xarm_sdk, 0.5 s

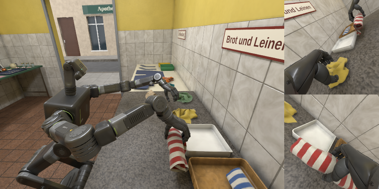R 665 -287 135, 0 0 -100, 100 -2 0, 61, tips 18 -2 124, 21 74 126, 4 73 126, -13 71 121, -28 69 109. L 742 158 110, 24 -35 -91, -51 75 -42, 50, tips 15 -14 125, 21 -80 126, 4 -79 126, -13 -80 121, -28 -82 109. Base. Camera 496 -814 604, 2 91 -41, 100 -3 -3
right.set_servo_cartesian([665.0, -286.9, 135.0, -180.0, 0.2, 88.9])
right.set_gripper_position(542)
right.move_thumb(17.7, -2.3, 124.0)
right.move_index(21.0, 74.5, 125.6)
right.move_middle(3.8, 73.4, 126.1)
right.move_ring(-12.6, 71.4, 121.5)
right.move_little(-27.5, 68.7, 109.3)
left.set_servo_cartesian([742.3, 158.0, 110.4, -154.9, -0.2, -146.0])
left.set_gripper_position(442)
left.move_thumb(15.0, -14.4, 124.6)
left.move_index(21.0, -79.5, 125.7)
left.move_middle(3.9, -79.2, 125.6)
left.move_ring(-12.9, -79.9, 121.2)
left.move_little(-27.6, -81.8, 109.4)
base.move(0.0, 0.0, 0.0)

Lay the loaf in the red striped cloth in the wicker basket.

right.set_servo_cartesian([664.9, -287.3, 135.5, -180.0, 0.2, 88.9])
right.set_gripper_position(409)
right.move_thumb(15.7, 14.4, 124.9)
right.move_index(20.7, 65.3, 124.5)
right.move_middle(4.4, 67.8, 124.5)
right.move_ring(-12.9, 68.8, 121.7)
right.move_little(-27.5, 68.4, 108.9)
left.set_gripper_position(445)
left.move_thumb(15.1, -14.2, 124.6)
left.move_index(21.0, -79.7, 125.7)
left.move_middle(3.9, -79.2, 125.5)
left.move_ring(-12.8, -80.0, 121.3)
left.move_little(-27.5, -82.0, 109.4)
base.move(6.9, -20.1, 0.0)
